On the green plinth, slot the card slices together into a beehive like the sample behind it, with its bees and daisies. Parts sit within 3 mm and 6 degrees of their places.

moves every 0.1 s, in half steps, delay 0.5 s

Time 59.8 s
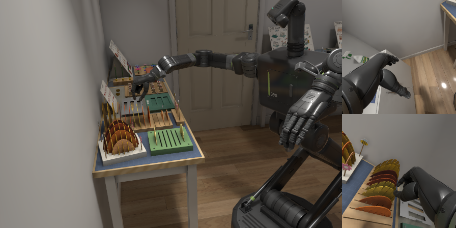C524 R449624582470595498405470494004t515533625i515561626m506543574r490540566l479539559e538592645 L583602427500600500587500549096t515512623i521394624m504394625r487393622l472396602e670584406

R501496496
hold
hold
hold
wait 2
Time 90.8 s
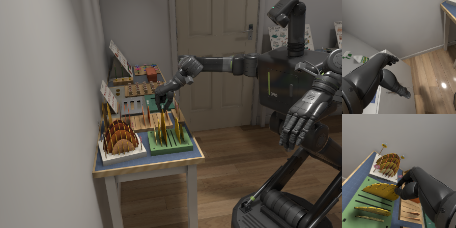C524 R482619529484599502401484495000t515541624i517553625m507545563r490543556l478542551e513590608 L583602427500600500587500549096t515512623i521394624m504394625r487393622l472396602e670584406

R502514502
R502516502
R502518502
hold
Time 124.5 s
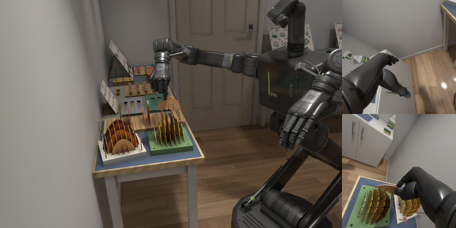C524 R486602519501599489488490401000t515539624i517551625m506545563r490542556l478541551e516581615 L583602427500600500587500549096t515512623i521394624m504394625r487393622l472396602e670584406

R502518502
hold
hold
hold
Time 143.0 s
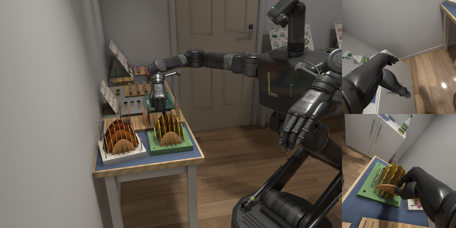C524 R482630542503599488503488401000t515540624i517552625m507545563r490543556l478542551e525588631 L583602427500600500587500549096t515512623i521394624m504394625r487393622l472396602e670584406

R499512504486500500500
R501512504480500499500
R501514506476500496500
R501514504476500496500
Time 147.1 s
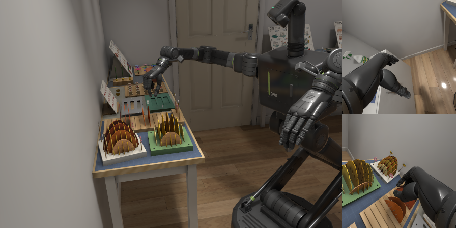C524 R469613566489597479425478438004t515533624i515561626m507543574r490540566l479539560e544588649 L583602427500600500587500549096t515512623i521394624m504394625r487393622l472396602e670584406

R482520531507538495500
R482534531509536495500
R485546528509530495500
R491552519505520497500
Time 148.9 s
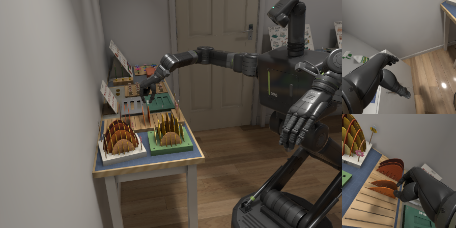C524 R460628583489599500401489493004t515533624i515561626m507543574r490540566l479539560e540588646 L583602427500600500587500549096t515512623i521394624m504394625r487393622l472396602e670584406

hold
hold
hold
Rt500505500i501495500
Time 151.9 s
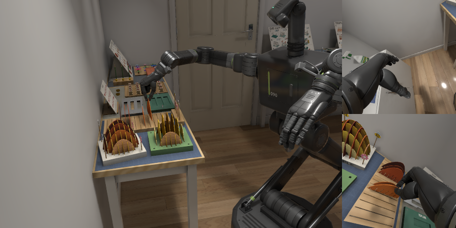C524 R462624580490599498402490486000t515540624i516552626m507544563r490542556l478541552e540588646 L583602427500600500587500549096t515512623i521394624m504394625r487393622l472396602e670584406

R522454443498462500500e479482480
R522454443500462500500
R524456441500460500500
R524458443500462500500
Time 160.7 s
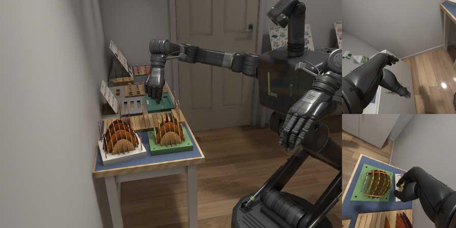C524 R478609533495598518477517404003t515533624i516560625m507543574r490541565l478539559e516577613 L583602427500600500587500549096t515512623i521394624m504394625r487393622l472396602e670584406

R479504551491538505500
R477502553493536505500
R477502551493536505500
R477502551493536505500
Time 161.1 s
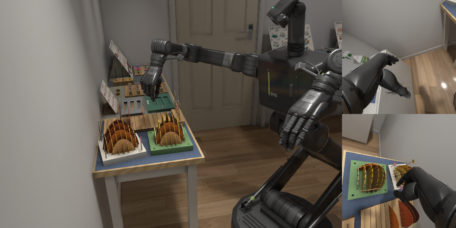C524 R473609543496599514452511413003t515534624i516560625m507543574r490540566l478539560e520579622 L583602427500600500587500549096t515512623i521394624m504394625r487393622l472396602e670584406

R477502551493538505500
R477502551493538505500
R477502549493536505500
R479506549493536505500
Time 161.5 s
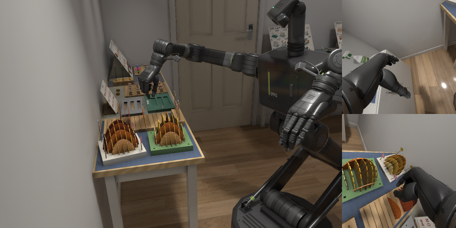C524 R468610554496599509431504428003t515534624i516560625m507543574r490540566l478539560e525581630 L583602427500600500587500549096t515512623i521394624m504394625r487393622l472396602e670584406

R479510551493538505500
R479516551493538505500
R477524549493536507500
R480542545493534505500
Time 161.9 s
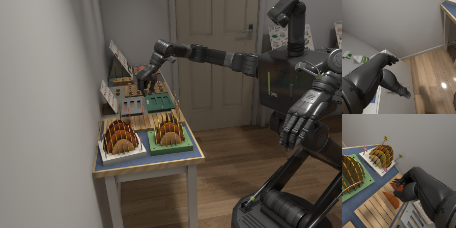C524 R463611564495600505414498450003t515534624i516560625m507543574r490540566l478539560e529583636 L583602427500600500587500549096t515512623i521394624m504394625r487393622l472396602e670584406

R483558542493530503500
R487560528495520503500
R496550513500510502500
R500528502
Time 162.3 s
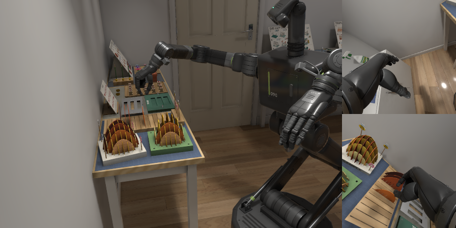C524 R458614574492600501404493475003t515534624i516560625m507543574r490540566l478539560e533584640 L583602427500600500587500549096t515512623i521394624m504394625r487393622l472396602e670584406

hold
hold
R502498500
hold
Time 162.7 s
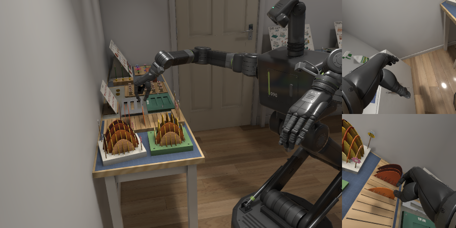C524 R454626582490599499401490493003t515534624i516560625m507543574r490540566l478539560e536587643 L583602427500600500587500549096t515512623i521394624m504394625r487393622l472396602e670584406

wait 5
R500498498
hold
hold
hold
R500512498
R500528498
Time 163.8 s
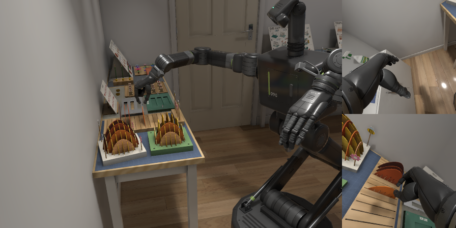C524 R454628582490599499401490493003t515534624i516560625m507543574r490540566l478539560e536588643 L583602427500600500587500549096t515512623i521394624m504394625r487393622l472396602e670584406

R500532498
R500526500
R502514500
R502504500
hold
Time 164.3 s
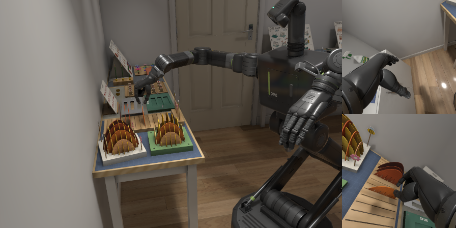C524 R454629581490599499401490493003t515534624i516560625m507543574r490540566l478539560e536588643 L583602427500600500587500549096t515512623i521394624m504394625r487393622l472396602e670584406

hold
Rt500504500i500496500
hold
Rt500504500i500495500
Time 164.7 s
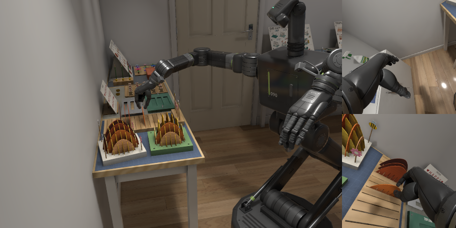C524 R454635581490599499401490493003t515534624i516560625m507543574r490540566l478539560e536589643 L583602427500600500587500549096t515512623i521394624m504394625r487393622l472396602e670584406

Rt500504500i501495500
Rt500504500i501495500
Rt500504500i501495500
R500490500500502502500t500501499i500498499
R500476500t500506498i501493497m500500499r500500499l501501499
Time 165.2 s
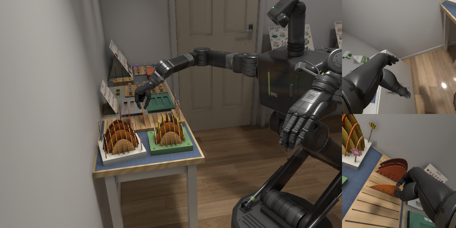C524 R454635581490599499401490493000t515536624i516558625m507543574r490540566l478539560e536589643 L583602427500600500587500549096t515512623i521394624m504394625r487393622l472396602e670584406

R502462500t501511496i502489496m500500497r500500497l501500497
R502454498t501513495i502488495l501500497
R502462500m500500497r500500497l501500497e498486500
R500478500i501488495m500500497r500500497l501500497
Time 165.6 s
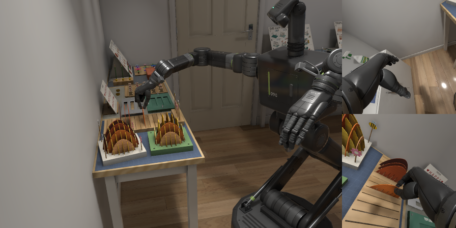C524 R454635581490599499401490493000t515539625i517554626m507543574r490540566l478539560e536589643 L583602427500600500587500549096t515512623i521394624m504394625r487393622l472396602e670584406

Rm500500497
Rm500500497r500500497l500500498
hold
R505490493500492500500i502488495m500500497r500501497l500501498
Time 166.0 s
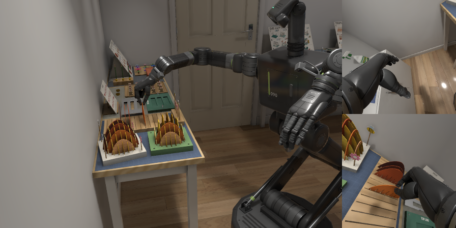C524 R454629581489599499401489494000t515540624i517552625m507543571r490540564l479539557e536588643 L583602427500600500587500549096t515512623i521394624m504394625r487393622l472396602e670584406

R514476478500480500500
R522464469500470500500
R527460464498466500500t502512496m500501498r500501498l500501499
R527460464498464500500
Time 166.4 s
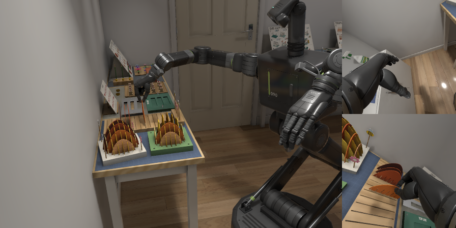C524 R453626581489599499401489494000t515541624i516552625m507543568r490540560l479539554e536587642 L583602427500600500587500549096t515512623i521394624m504394625r487393622l472396602e670584406

R525460464498462500500
R525460464498462500500m500501499r499501499l500501499
R525460464498462500500
R525460462498462500500
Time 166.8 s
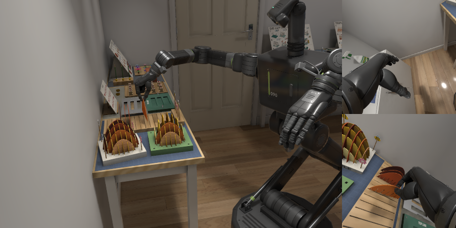C524 R456622578489599498402489482000t515540624i517552625m507543565r490541558l479540552e536586643 L583602427500600500587500549096t515512623i521394624m504394625r487393622l472396602e670584406

R525460464498464500500
R525460464498464500500
R525460464500462500500
R525460464500462500500
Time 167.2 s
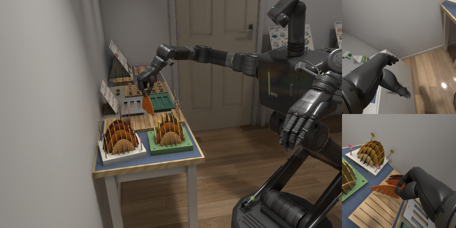C524 R461615570491599494410489457000t515540624i517552625m507545563r490542556l478541551e536585643 L583602427500600500587500549096t515512623i521394624m504394625r487393622l472396602e670584406

R527460464498464500500
R527462464498464498500
R525464464498464498500e479482478
R525466462498462500500
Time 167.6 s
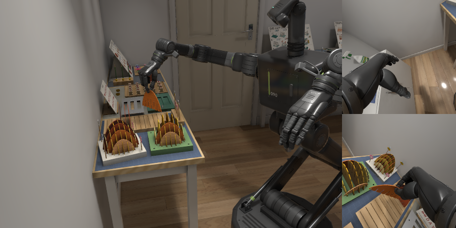C524 R466606562493599491425488435000t515540624i517552625m507545563r490542556l478542551e534584641 L583602427500600500587500549096t515512623i521394624m504394625r487393622l472396602e670584406

R525468464500462500500
R525472464500462500500
R525478464498464500500
R525486464498464500500
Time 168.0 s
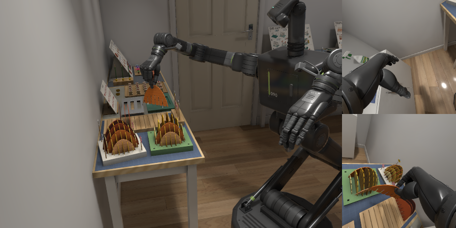C524 R471599554496599489445488417000t515540624i517552625m507545563r490542556l478542551e531582637 L583602427500600500587500549096t515512623i521394624m504394625r487393622l472396602e670584406

R525496464498464498500
R522516467498468498500
R519544475500474500500
R513558486500484500500
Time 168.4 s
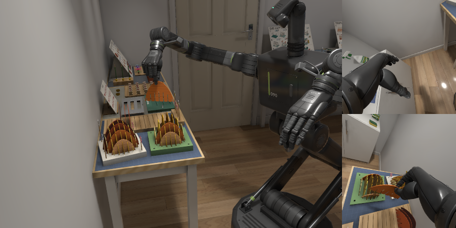C524 R477592547499599488470488405000t515540624i517552625m507545563r490542556l478542551e526579631 L583602427500600500587500549096t515512623i521394624m504394625r487393622l472396602e670584406

R505556495e506514511
R502540500
R502516502
hold
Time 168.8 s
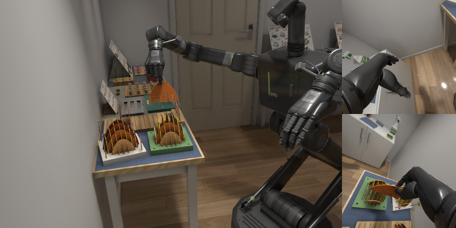C524 R481592539503599487494487401000t515540624i517552625m507545563r490542556l478542551e522579625 L583602427500600500587500549096t515512623i521394624m504394625r487393622l472396602e670584406

hold
hold
hold
hold
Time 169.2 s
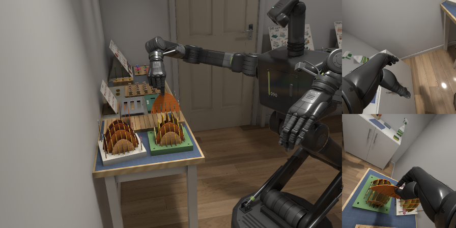C524 R483603537504599487502487401000t515540624i517552625m507545563r490542556l478542551e522582625 L583602427500600500587500549096t515512623i521394624m504394625r487393622l472396602e670584406

R502500500500498500500
R502506500
R502518500
R502528500
R502534502
R502534502
R502534502
